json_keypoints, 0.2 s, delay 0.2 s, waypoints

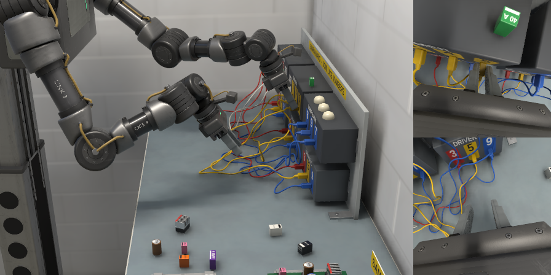R 568 -151 140, 59 5 -80, 6 -100 -3, 37. L 734 46 192, 48 3 -88, 8 -100 1, 13. Base. Camera 577 -1592 813, -6 91 -41, 100 5 -2
{"right": {"points": [497.0, -157.1, 236.4, 566.6, -122.2, 140.8, 569.7, -178.9, 139.3]}, "left": {"points": [676.4, 42.4, 297.2, 735.4, 29.3, 192.2, 732.8, 62.0, 191.8]}, "base": [0.0, 0.0, 0.000]}

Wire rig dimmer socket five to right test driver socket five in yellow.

{"right": {"points": [499.8, -157.7, 235.6, 568.8, -122.4, 139.5, 572.0, -179.1, 137.9]}, "left": {"points": [675.2, 41.9, 295.7, 737.3, 16.3, 192.3, 732.9, 72.9, 191.2]}, "base": [-0.2, 0.0, 0.000]}
